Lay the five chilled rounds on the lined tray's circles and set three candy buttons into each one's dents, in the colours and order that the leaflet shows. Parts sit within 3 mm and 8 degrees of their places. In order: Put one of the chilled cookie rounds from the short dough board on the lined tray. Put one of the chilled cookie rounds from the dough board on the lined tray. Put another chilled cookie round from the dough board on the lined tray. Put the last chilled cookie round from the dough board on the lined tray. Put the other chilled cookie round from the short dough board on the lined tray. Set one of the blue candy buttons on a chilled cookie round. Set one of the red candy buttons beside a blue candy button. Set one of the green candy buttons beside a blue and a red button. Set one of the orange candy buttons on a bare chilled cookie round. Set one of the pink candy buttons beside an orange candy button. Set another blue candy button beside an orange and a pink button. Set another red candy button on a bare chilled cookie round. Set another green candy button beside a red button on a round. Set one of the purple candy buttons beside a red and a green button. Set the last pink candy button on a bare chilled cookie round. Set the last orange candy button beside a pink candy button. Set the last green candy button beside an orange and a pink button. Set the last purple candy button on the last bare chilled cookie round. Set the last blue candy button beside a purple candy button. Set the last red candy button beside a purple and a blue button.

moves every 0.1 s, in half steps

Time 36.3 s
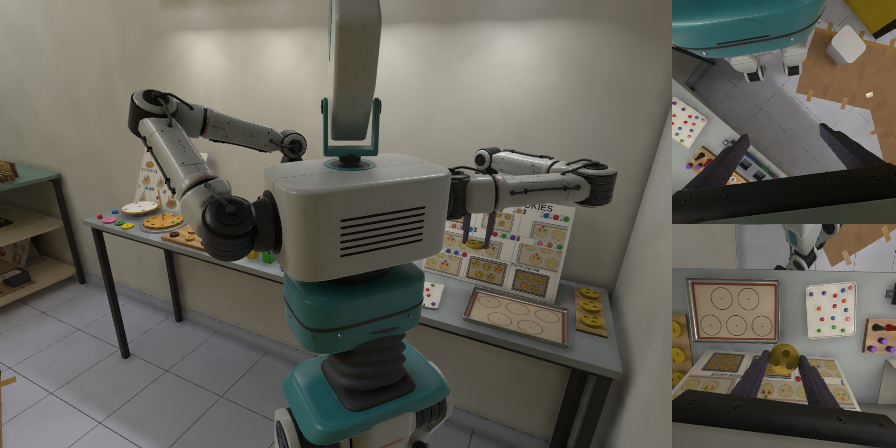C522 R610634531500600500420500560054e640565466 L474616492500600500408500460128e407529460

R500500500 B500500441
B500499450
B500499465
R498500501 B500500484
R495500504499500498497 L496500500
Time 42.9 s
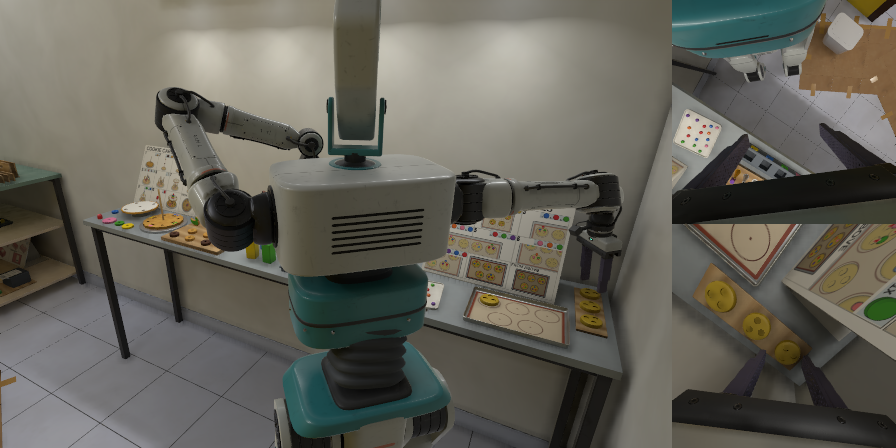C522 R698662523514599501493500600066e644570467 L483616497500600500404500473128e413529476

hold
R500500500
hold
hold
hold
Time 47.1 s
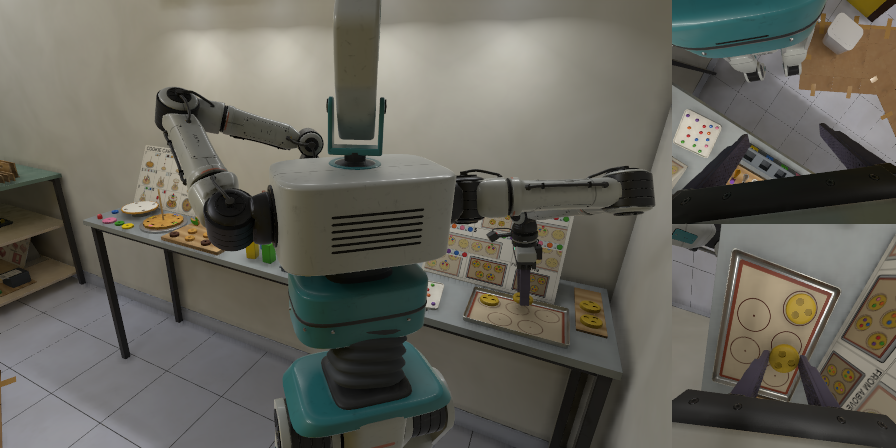C522 R636664506515599495531500595054e644563445 L483616497500600500404500473128e413529476

R489510506
hold
R500500500
R500500500
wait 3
R500514500
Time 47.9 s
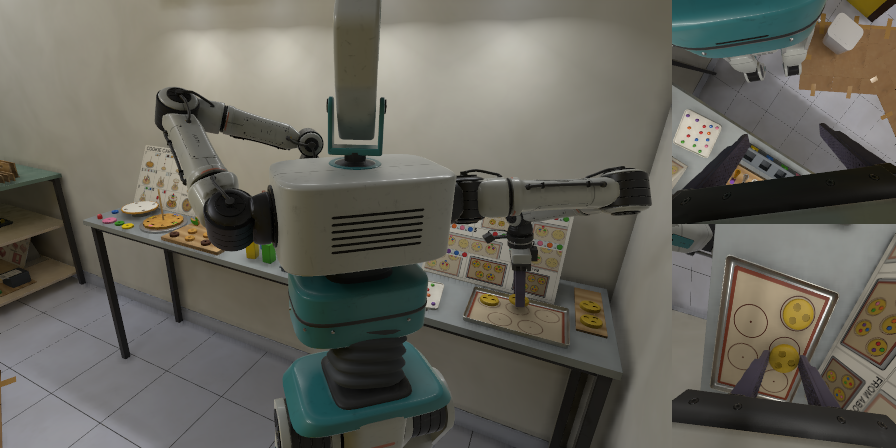C522 R635666507514599495532500595054e644563447 L483616497500600500404500473128e413529476

R501528502
R501528502
R500520500
R499512498
R500508500500500500512
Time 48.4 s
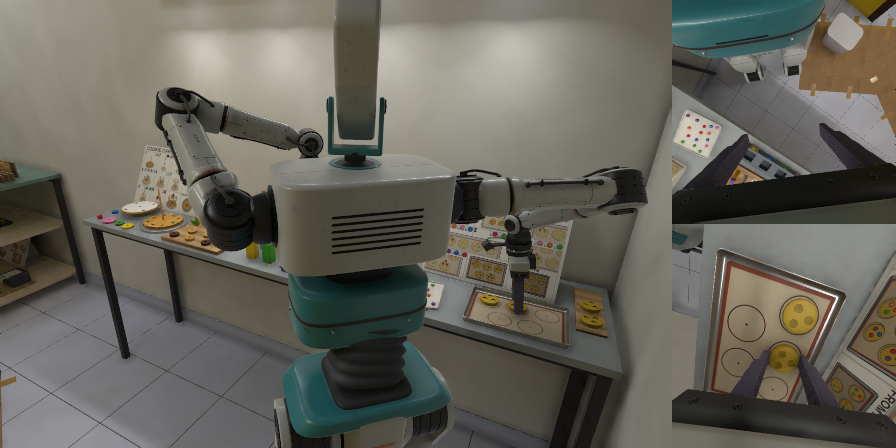C522 R635672507514599495532500595054e645564450 L483616497500600500404500473128e413529476

hold
hold
hold
hold
hold
R500486500
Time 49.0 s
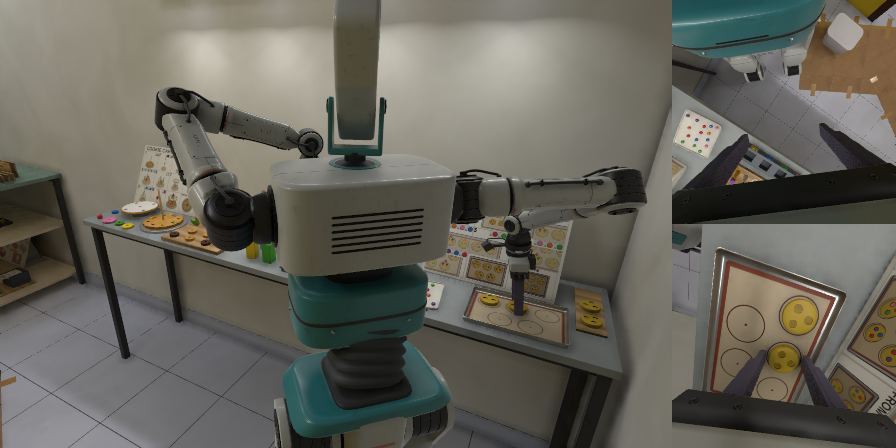C522 R635672507514599495532500595066e645564451 L483616497500600500404500473128e413529476

R501470497
R507462485501498502500e495494457
R517460470501494502500e491488441
R536466454501490502500e484480429
R557474447501488504500e478478425
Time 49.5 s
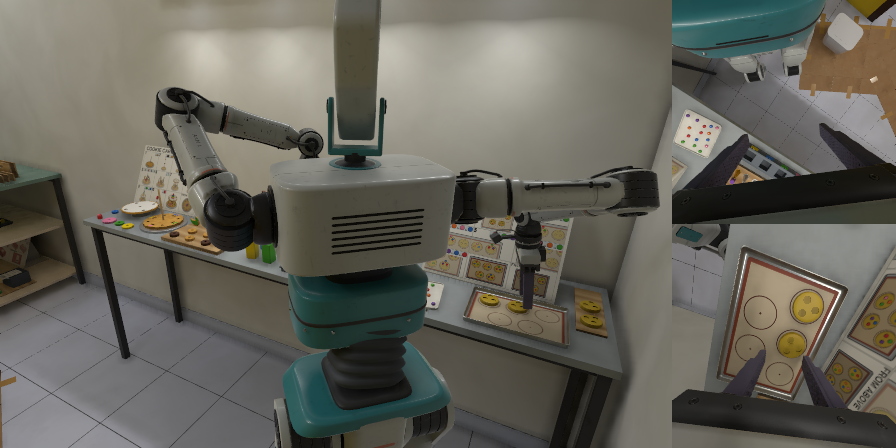C522 R639663501513599496528500596066e643561438 L483616497500600500404500473128e413529476

R579482455500488504500e481482443
R597488474499490503500e489494466
R607496496501490502500
R607500513501488502500
R607504528499488503500
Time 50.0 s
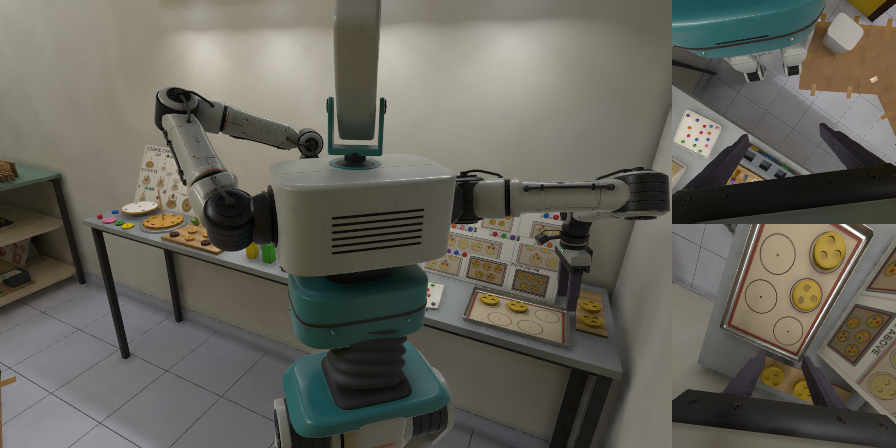C522 R665660496510599498518500598066e641560432 L483616497500600500404500473128e413529476

R602504539499488503500e518532555
R587508540501488502500e515528556
R571510535502488499500e511522553
R550508524499492498500
R529506515500496500500
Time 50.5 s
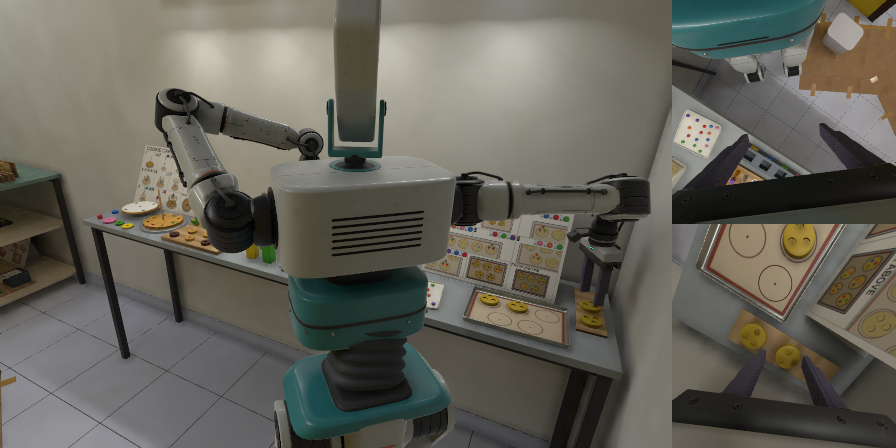C522 R687662505508600499508500600066e645567447 L483616497500600500404500473128e413529476

R511506507
R503502501501498497500
hold
hold
hold
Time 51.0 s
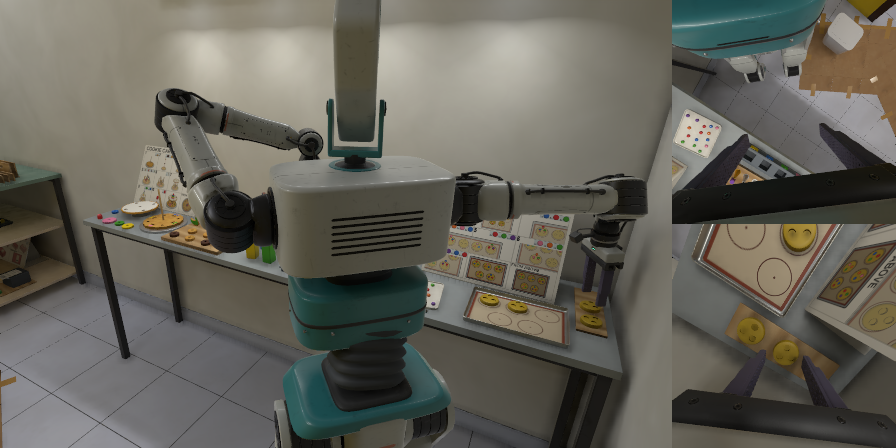C522 R688662505508600500506500600066e645567448 L483616497500600500404500473128e413529476

R501510504
R501522504
R501526504
R503524503
R501522502
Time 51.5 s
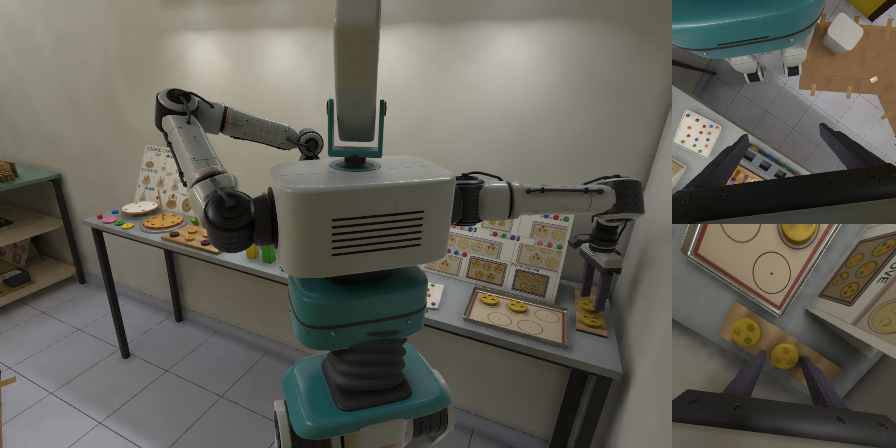C522 R689668506508600500507500600066e645569450 L483616497500600500404500473128e413529476

R500518500
R500512500
R500508500
hold
R500502500
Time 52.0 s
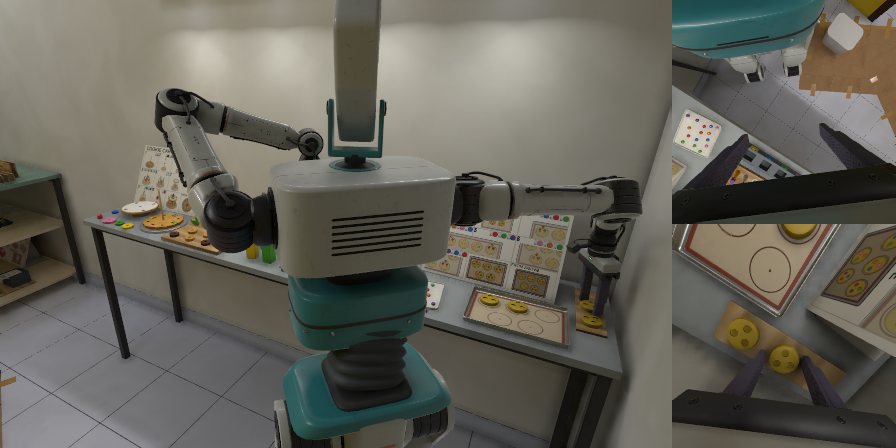C522 R689671506508600500507500600066e645569452 L483616497500600500404500473128e413529476

R500502500500500500485
R500500500
hold
hold
hold
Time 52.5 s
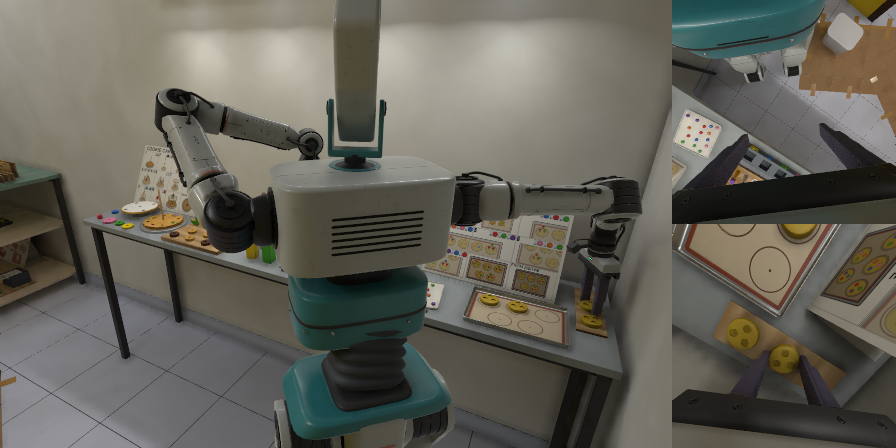C522 R689671506508600500507500600054e645569452 L483616497500600500404500473128e413529476

hold
hold
R500500500500500500497
R500500500500500500497
R500500500500500500497
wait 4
R500488500
R497474499
R483466496500498500500
R467464491498496501500
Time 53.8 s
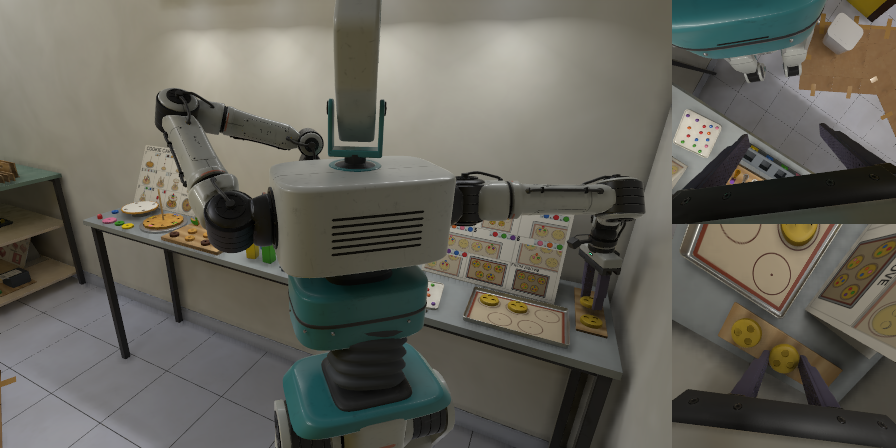C522 R688667506508600500506500600054e645568449 L483616497500600500404500473128e413529476

R443468485498494501500
R420476481501494502500e490480446
R405488476501494502500e488482445
R399500476501492502500e488482456
R406512477499492503500e490488467
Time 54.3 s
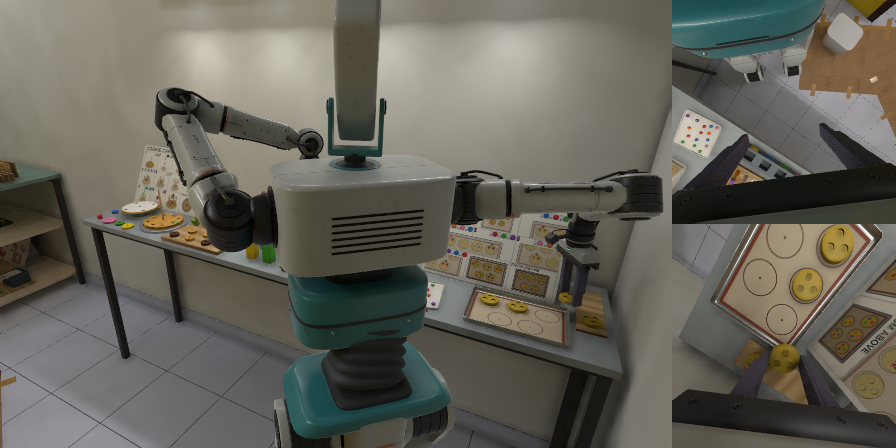C522 R666661501509600500499500600054e642562435 L483616497500600500404500473128e413529476

R420520481499494503500e493496477
R446522486501496502500e497498491
R469520492500496500500
hold
R496502500
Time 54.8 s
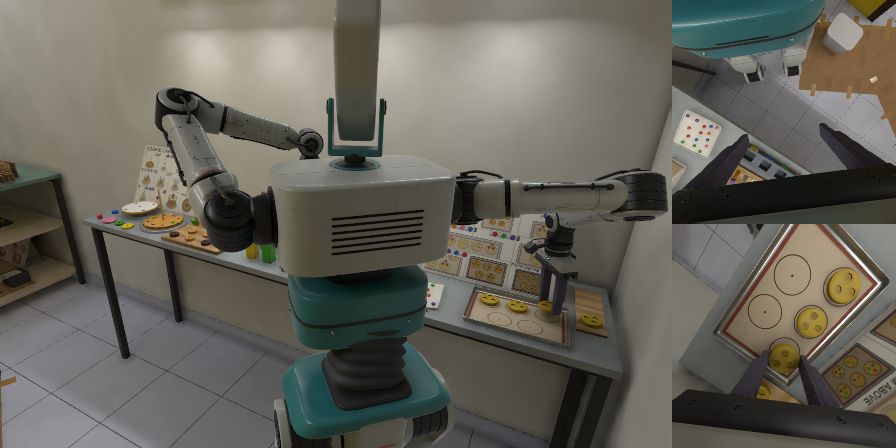C522 R653666498509600500495500600054e641561433 L483616497500600500404500473128e413529476

hold
R500500500
hold
hold
hold
R502514499
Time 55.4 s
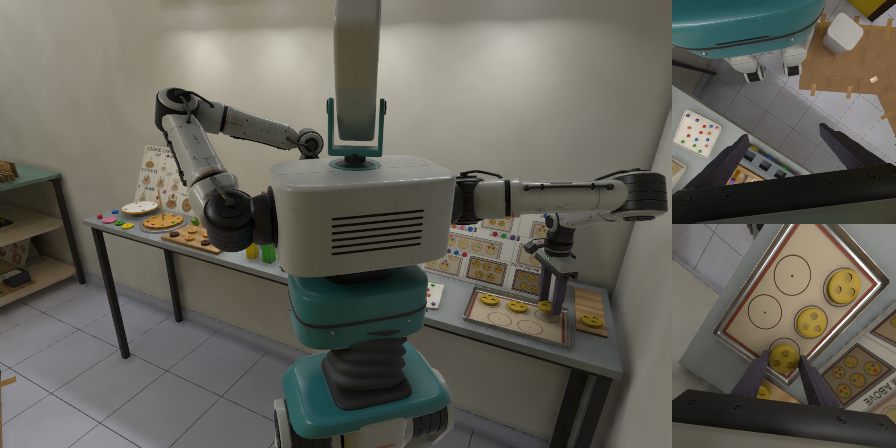C522 R653666497508600500495500600054e641561433 L483616497500600500404500473128e413529476

R503528501
R503528501
R501520502
R500512500
R500508500500500500512
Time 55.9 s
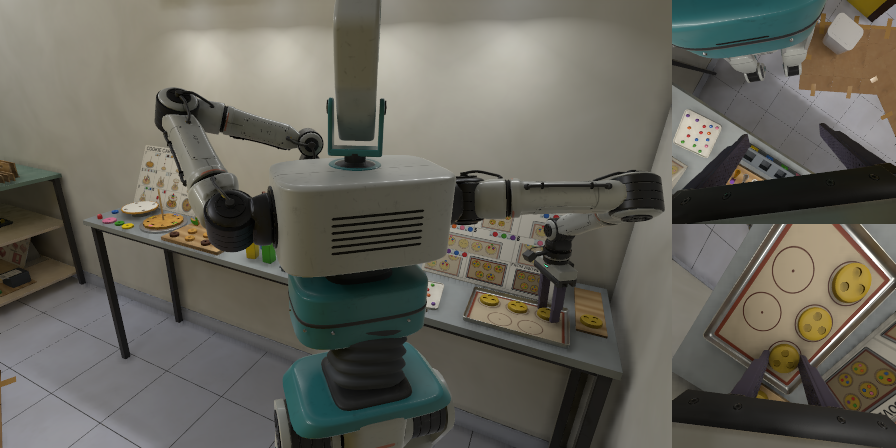C522 R653672498508600500495500600054e642562436 L483616497500600500404500473128e413529476

hold
hold
hold
hold
hold
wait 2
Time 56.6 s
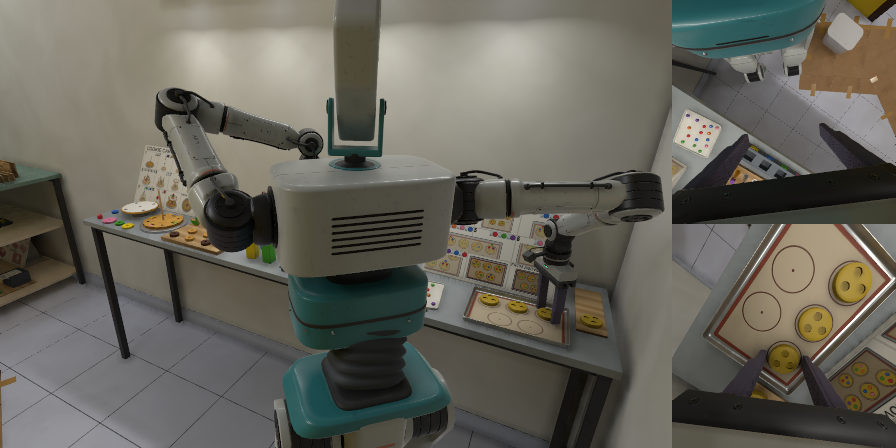C522 R653672498508600500495500600066e642562436 L483616497500600500404500473128e413529476

R500486500
R504472499500502500500
R516462492500512500500
R535460485500522500500e491498471
R559466476500530500500
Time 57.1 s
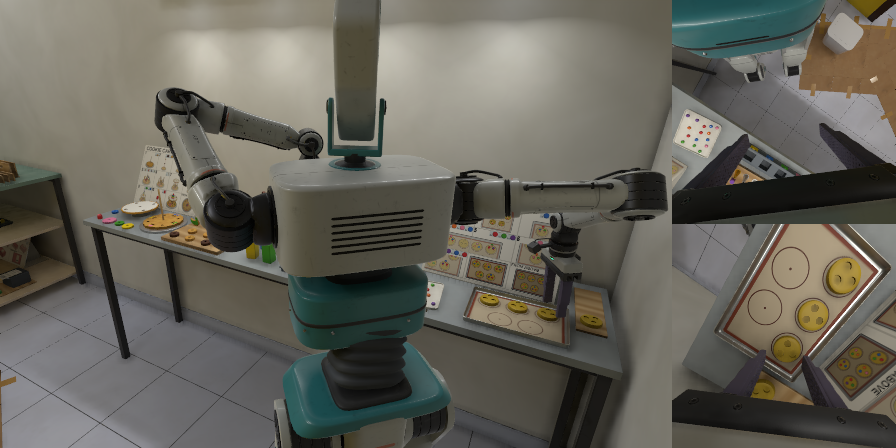C522 R656666497508600500501500600066e641561432 L483616497500600500404500473128e413529476

R580474468500536500500
R585488466500538500500
R576500469500536500500
R554508478500526500500
R532508488500516500500
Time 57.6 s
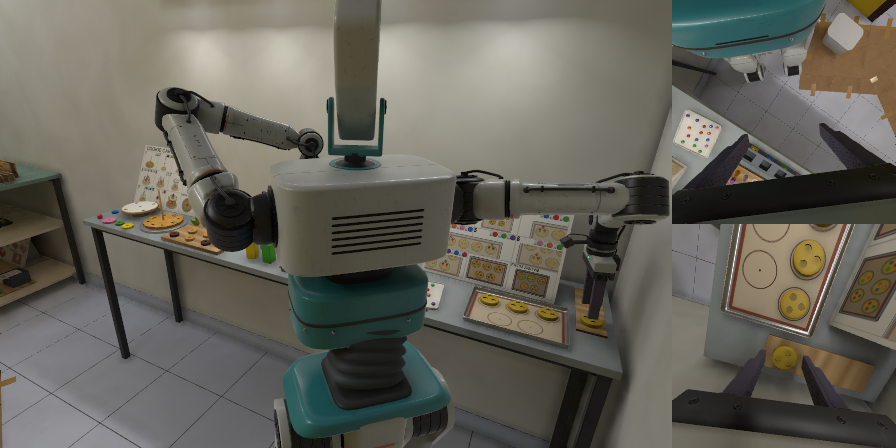C522 R676662488507600497535500594066e640562430 L483616497500600500404500473128e413529476

R515504494
R504502499499502498500
hold
hold
hold
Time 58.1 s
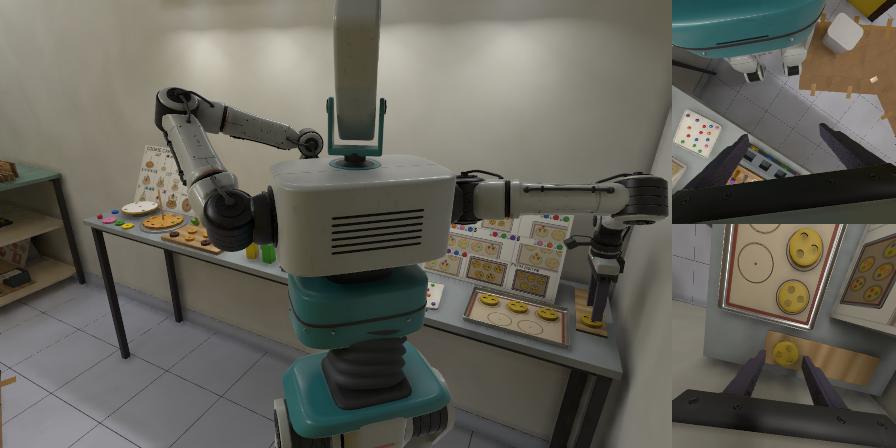C522 R678663487507600497538500593066e641562431 L483616497500600500404500473128e413529476

R503510501
R503520503
R501526504
R501526502
R503522501
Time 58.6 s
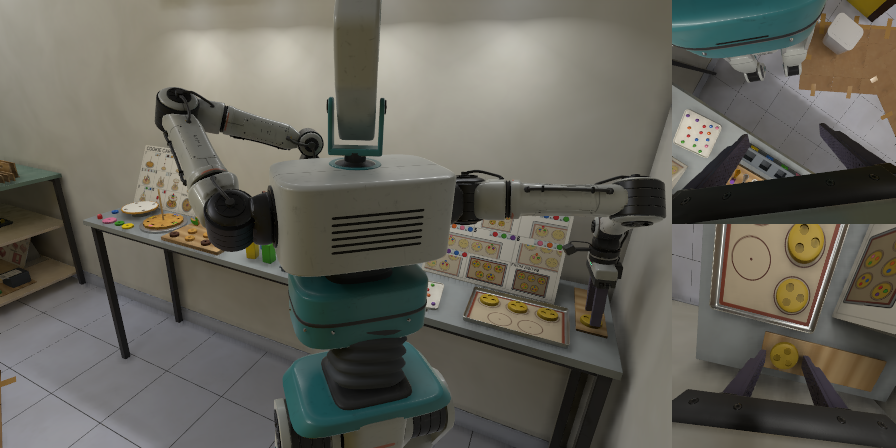C522 R679667488507600497538500593066e642564433 L483616497500600500404500473128e413529476

R503518501
R500514500
R498508501
R500504500
hold
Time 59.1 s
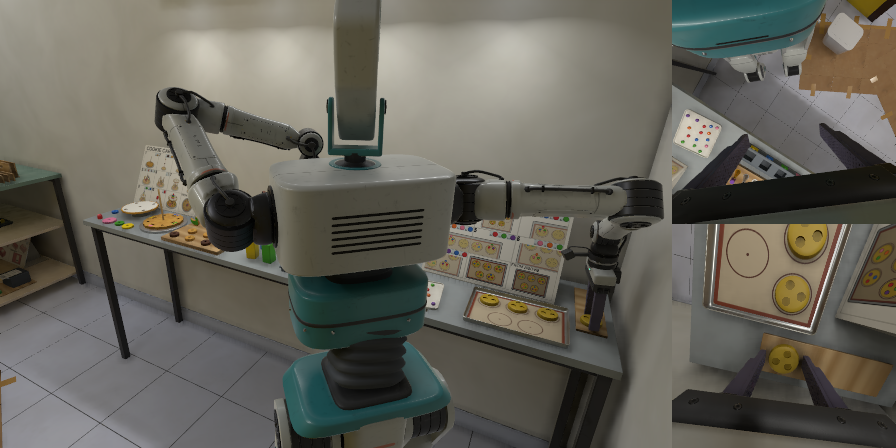C522 R679671488507600497538500593066e642565435 L483616497500600500404500473128e413529476

hold
R500500500500500500485
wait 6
R500500500500500500496
hold
hold
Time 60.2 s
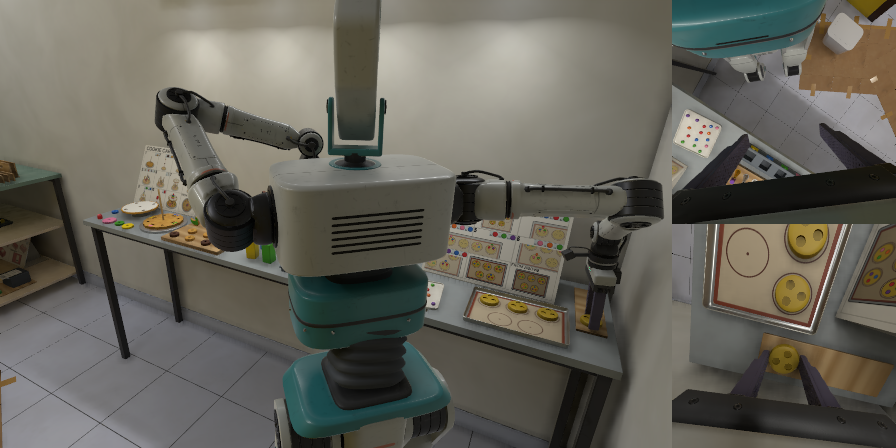C522 R679671488507600497538500593054e642565435 L483616497500600500404500473128e413529476

R500486500e496500489
R498474501500498500500
R488464507500490500500
R474462516500482500500
R453468524500474500500
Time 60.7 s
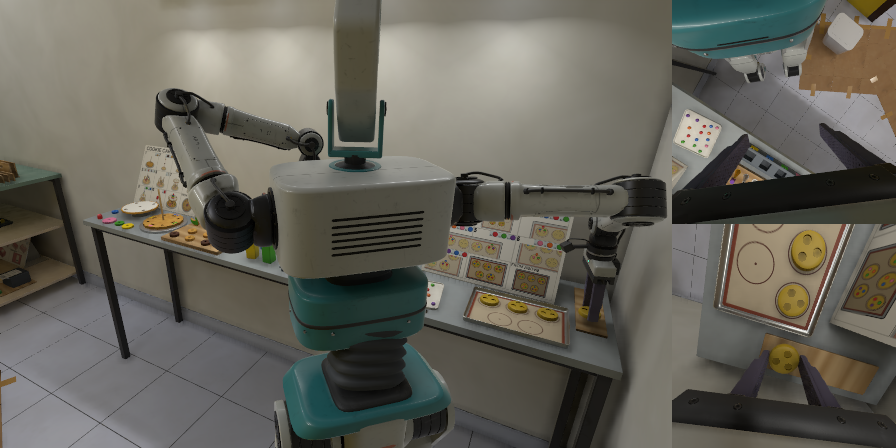C522 R676664490508600497531500595054e641563432 L483616497500600500404500473128e413530476

R437476532500468500500
R423484533498468501500
R413490530499468503500e501496502
R408494522501468502500e499498498
R405498510501468502500e497494493
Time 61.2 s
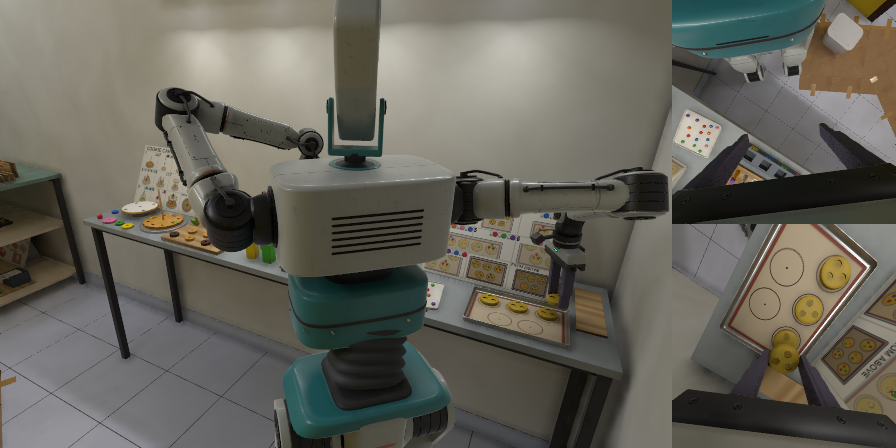C522 R657660497508600499504500600054e640559431 L483616497500600500404500473128e413529476

R409504485501466502500e492490484
R420510464501466502500e486486469
R441516450501468502500e482484464
R459520447501470502500e480486465
R476522460498478501500
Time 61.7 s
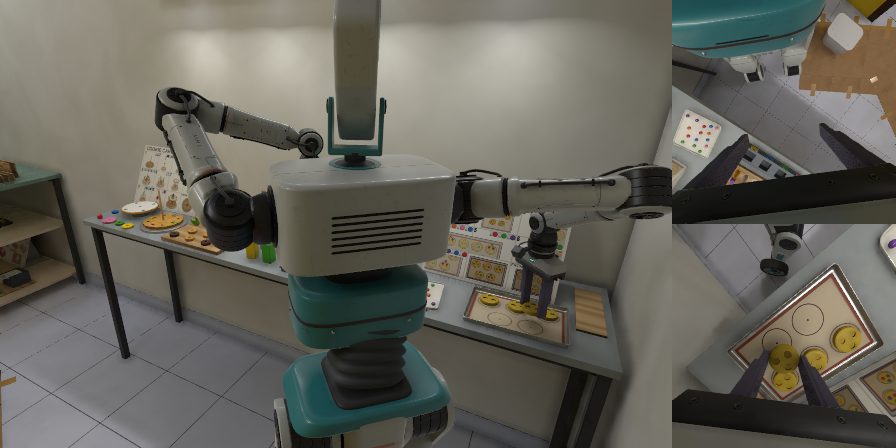C522 R636663488508600503470500596054e637556423 L483616497500600500404500473128e413529476

R490518474498486501500
R496510489
R499504496
hold
hold
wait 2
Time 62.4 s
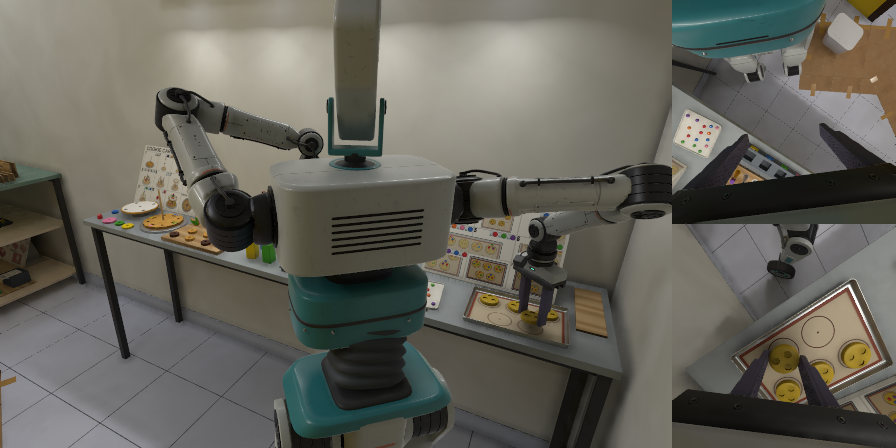C522 R634666485507600502465500594054e636555422 L483616497500600500404500473128e413529476

hold
R502514499
R504528499
R502528499
R502520499
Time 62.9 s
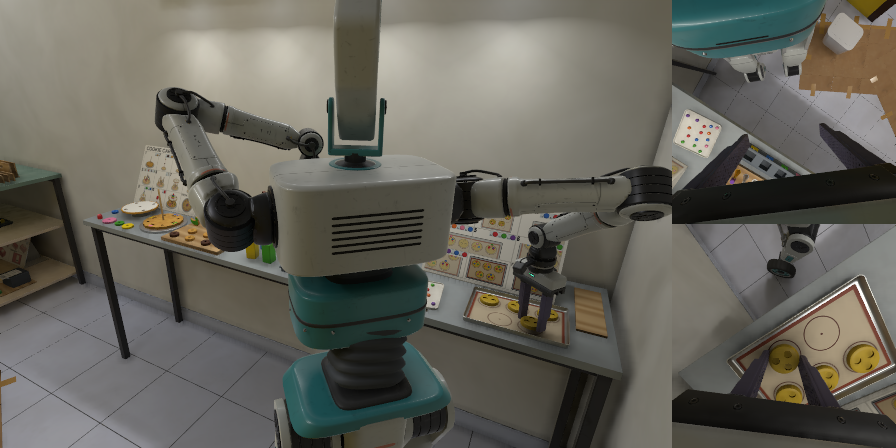C522 R635671484507600502465500594054e637557424 L483616497500600500404500473128e413529476

R500514500
R500508500500500500512
R500504500
hold
hold
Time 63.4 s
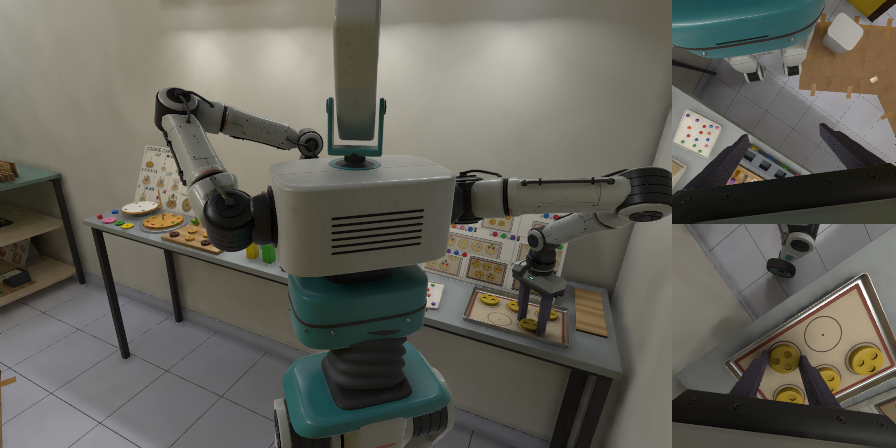C522 R635672484507600502465500594065e638557426 L483616497500600500404500473128e413529476

hold
hold
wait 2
R500486500
R499470503e491492482
R496456512
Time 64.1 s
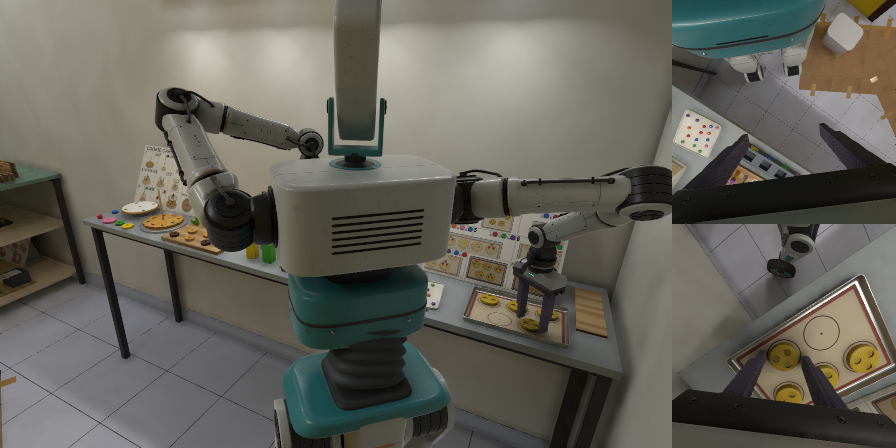C522 R635670485507600502465500594066e637556424 L483616497500600500404500473128e413529476

R490448529
R484446549
R478446566
R474446580e524516553
R471446588e526524565
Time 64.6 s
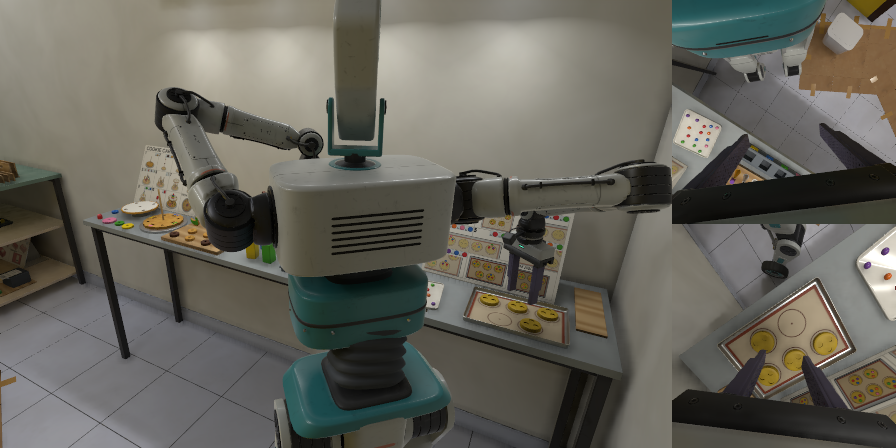C522 R631656497507600502465500593066e640556431 L483616497500600500404500473128e413529476

R470452592e525524578
R470462592e521524586
R470466592e517526585
R470466590502500499500
R473466581
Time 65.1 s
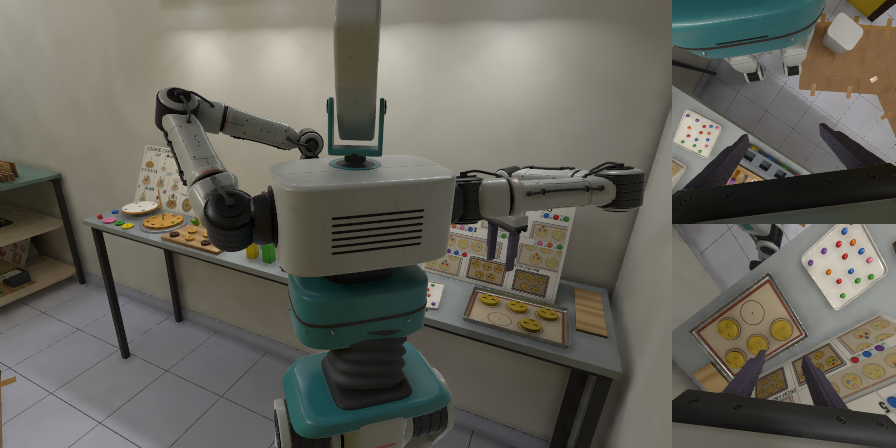C522 R623644522507600502465501594066e645563454 L483616497500600500404500473128e413529476

R478466566
R486462544
R492462524
R495476510
R499492503
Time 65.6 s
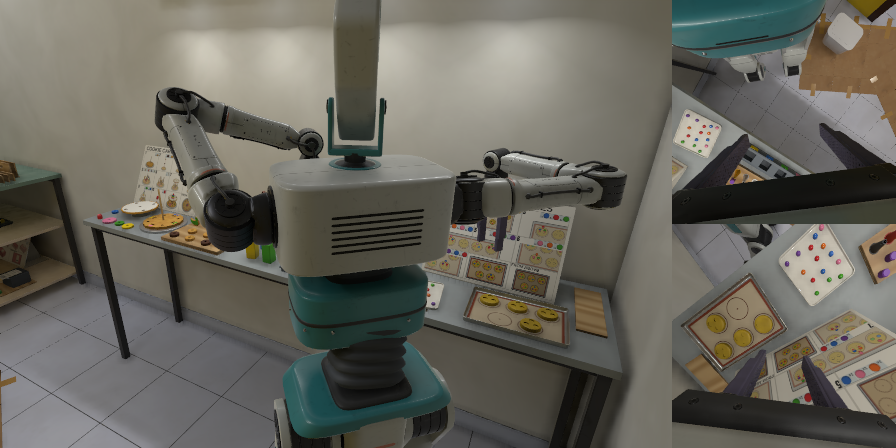C522 R618634535507600503465500594066e644566465 L483616497500600500404500473128e413529476

hold
hold
B500500503
B500500513
B500500526
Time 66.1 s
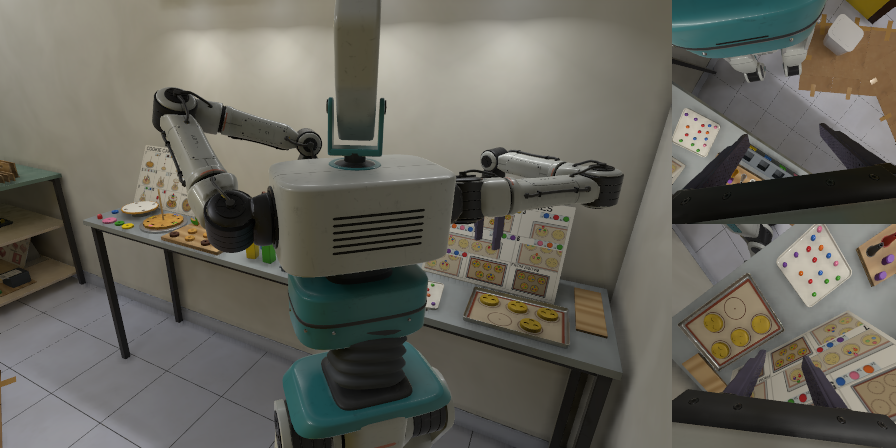C522 R616634538507600503462500593066e644566467 L481616496500600500405500470128e412529474

R499500503 B500500540
R497500503 L497500499 B500500551
B500500561
B500500568
B500500572
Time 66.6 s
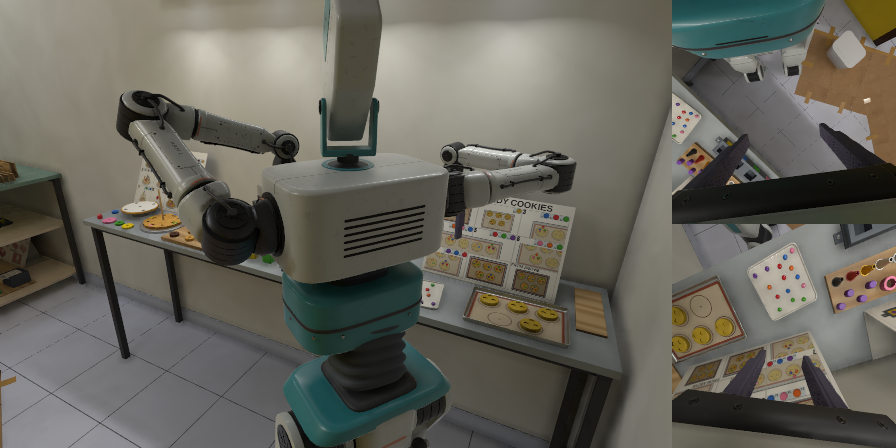C522 R588634558506600504443500582066e633566493 L466616487500600500413500450128e405529453

B500500573
B500500572
B500500568
B500500561
B500500551
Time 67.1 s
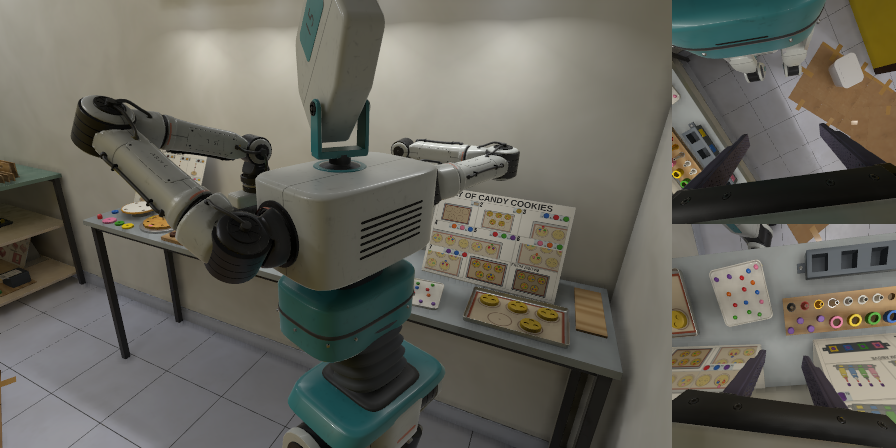C522 R553634573505600506424500565066e611566522 L453616473500600500429500430128e402529424

B500500540
B500500528
R502500499 L501500502 B500500514
R504500499 B503500504
B510500502
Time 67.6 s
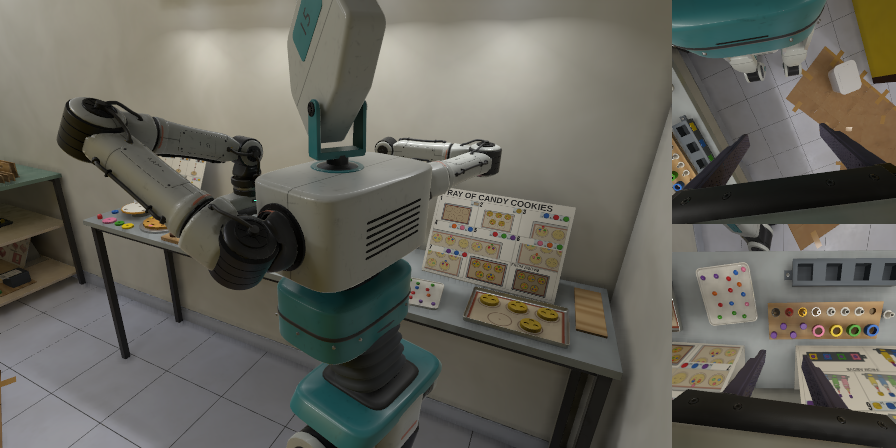C522 R542634575505600507419500559066e602566531 L449616469500600500434500425128e402529414

B520500504
B530500507
B539500509
B547501511
B554501513
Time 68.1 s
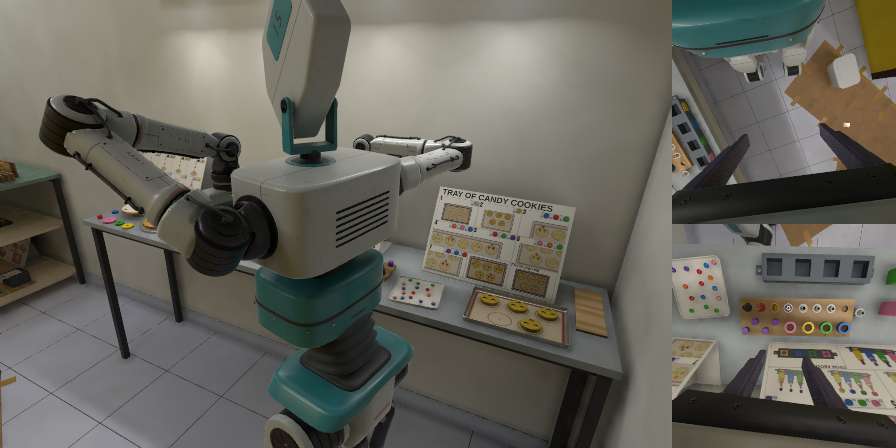C522 R525634587504600507418500557066e586566544 L435616479500600500436500423128e389529422

B560501514
B564501515
B567501515
B567501515
B567501515
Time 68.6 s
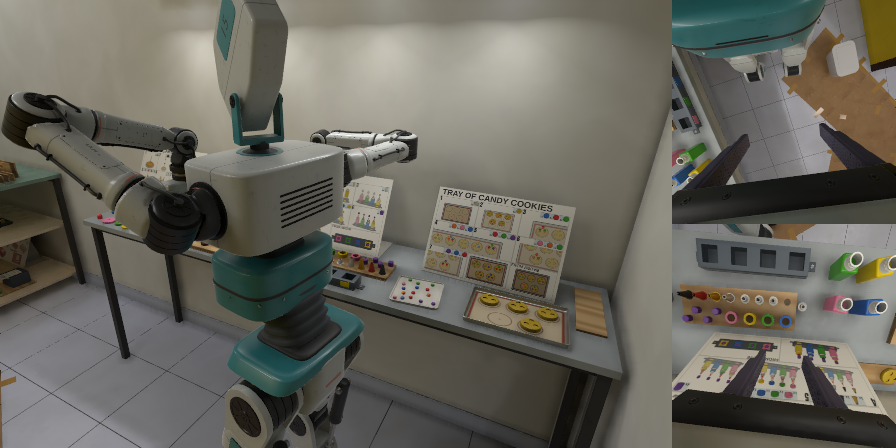C522 R485634613504600507414500552066e552566571 L402616499500600500441500419128e363529438

B565501515
B562501515
B557500513
B550500512
B543500510
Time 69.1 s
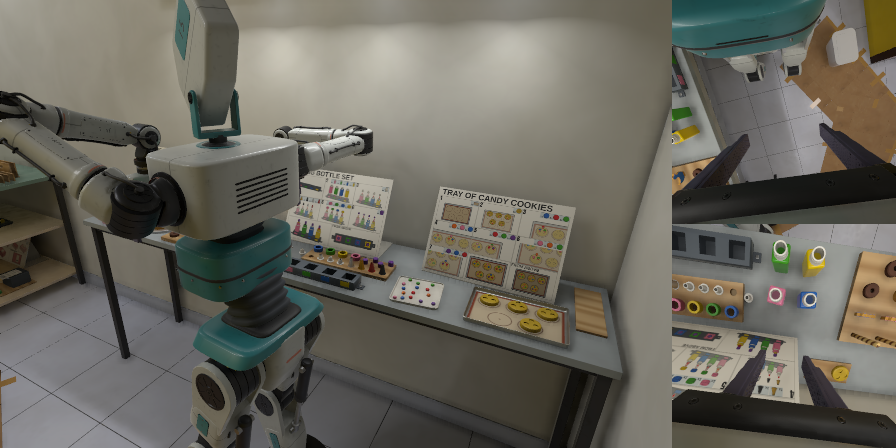C522 R451634631504600507412500547066e520566594 L374616513500600500445500416128e337529451

B535501508
B526500506
B516500504
hold
hold
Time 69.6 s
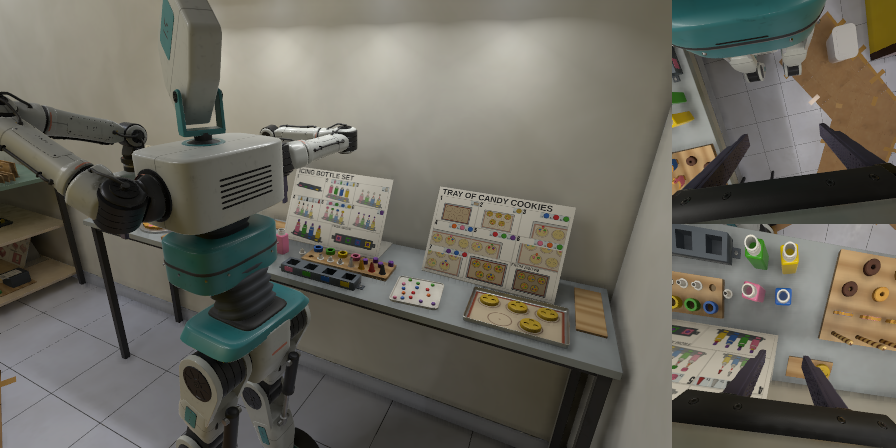C522 R441634637504600507411500546066e507566602 L365616518500600500447500415128e327529456

hold
hold
hold
hold
hold
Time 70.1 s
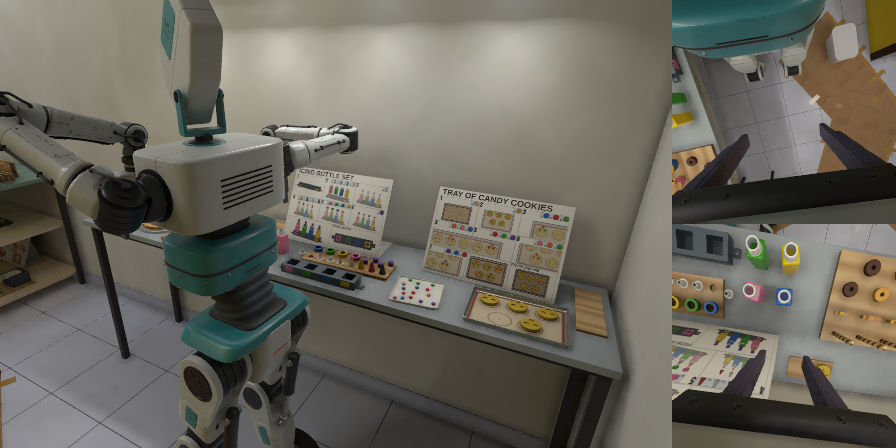C522 R441634636504600507411500546066e507566602 L366616517500600500447500415128e328529455

R495508510
R489516521
R480528537
R474536550
R469544561
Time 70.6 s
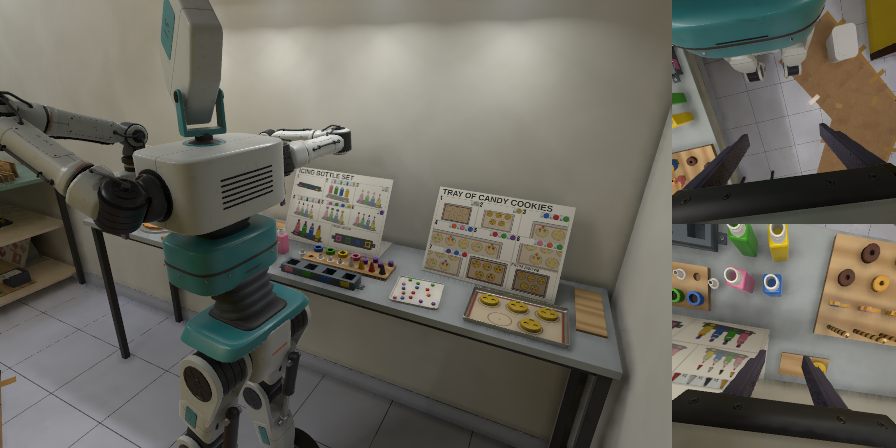C522 R436641646504600507411500546066e501568607 L366616517500600500447500415128e328529455

R467546566
R465548566
R464548569
R464548569
R465548566
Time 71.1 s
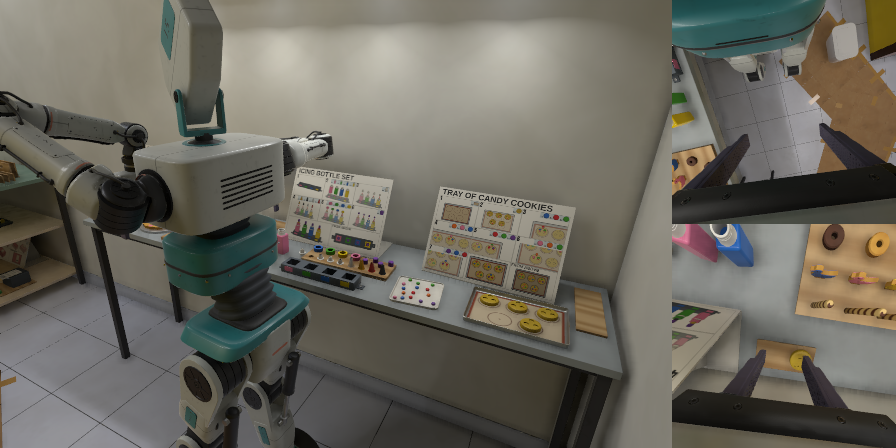C522 R427654664504600506411501546066e485575615 L366616517500600500447500415128e328529455

R469544559
R474540550
R484530536
R491520521
hold
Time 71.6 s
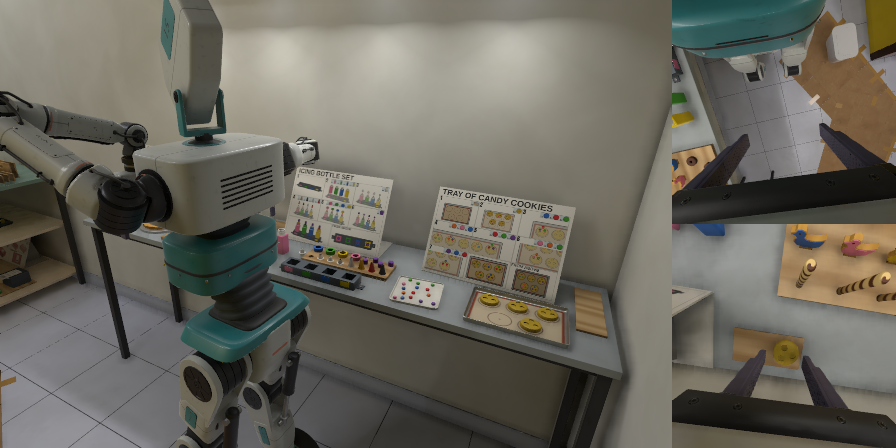C522 R422663674504600507411500546066e472580619 L366616517500600500447500415128e328529455

R499502503
hold
hold
hold
R499510503
R497522503
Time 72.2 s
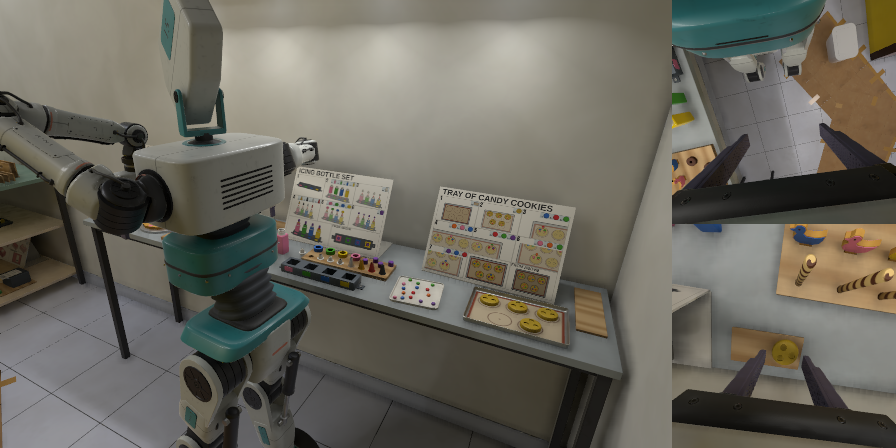C522 R421664675504600507411500546066e472581619 L366616517500600500447500415128e328529455

R496528501
R499526503
R499522503
R500518500
R500514500
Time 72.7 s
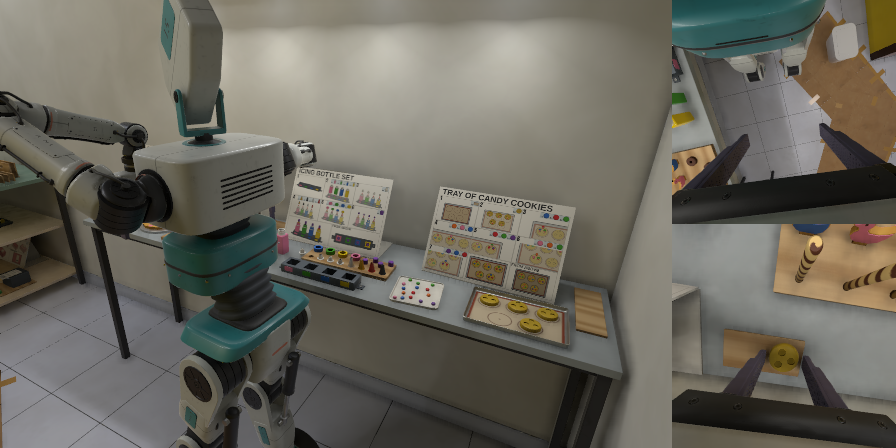C522 R421670675504600507411500546066e470583619 L366616517500600500447500415128e328529455

R500508500
R500504500
hold
hold
R500500500500500500485
hold
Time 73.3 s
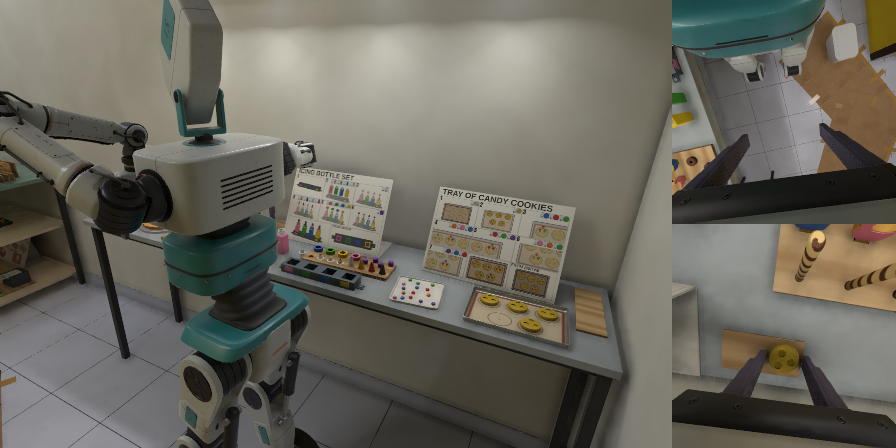C522 R421671675504600507411500546064e469584619 L366616517500600500447500415128e328529455

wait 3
R500500500500500500496
hold
hold
R500486500
R501472497
R506458487
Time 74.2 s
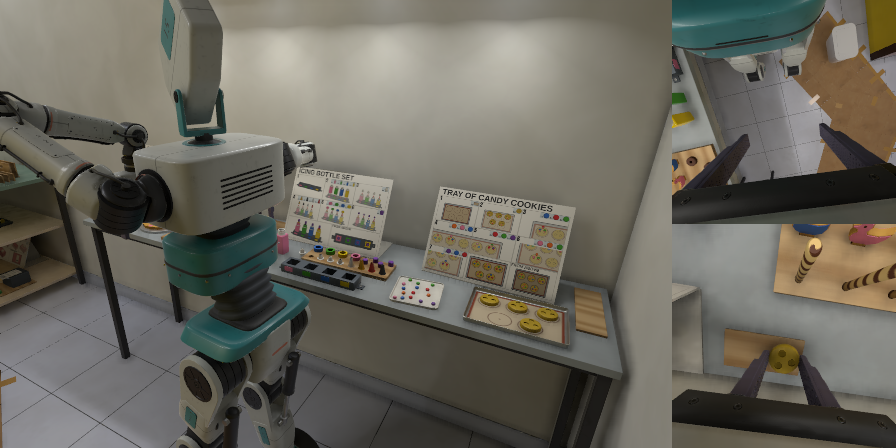C522 R421668675504600507411500546054e471583619 L366616517500600500447500415128e328529455

R511448472
R519444454
R526444439
R535444427
R538444420
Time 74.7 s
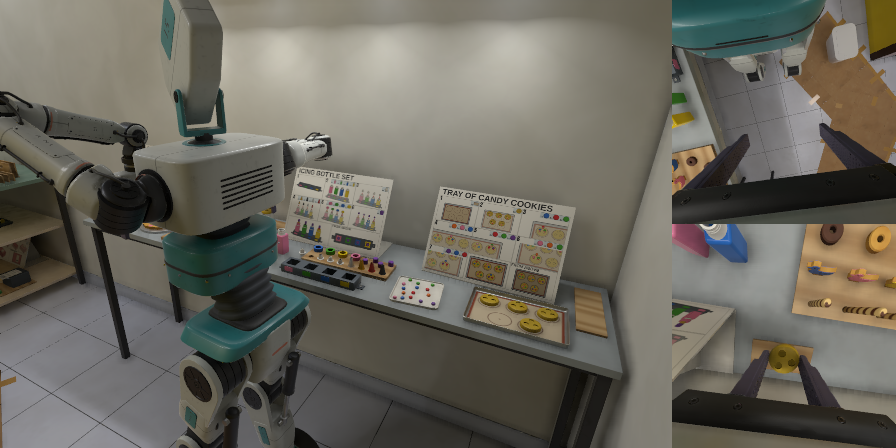C522 R427653661503600508411499546054e486575615 L366616517500600500447500415128e328529455

R541452416
R544462417
R549468420e564476461
R552468421
R556468426
